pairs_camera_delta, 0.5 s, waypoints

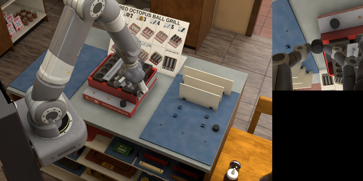R -3 -1 1586, 10 62 77, -71 -49 50, 23, tips 0 -25 175, 30 95 176, 0 21 177, -30 95 176. Base. Camera 2146, -1 -70 -72

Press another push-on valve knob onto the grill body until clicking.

position x=-119 y=-24 z=+47 rotation rx=+0.4 ry=-16.2 rz=-16.2 grip=-15 thumb thumb_x=+0 thumb_y=+27 thumb_z=-12 index index_x=+0 index_y=+0 index_z=+0 middle middle_x=+0 middle_y=-42 middle_z=-23 ring ring_x=+0 ring_y=+0 ring_z=+0 | base forward=+0 left=+0 turn_left=-0.1
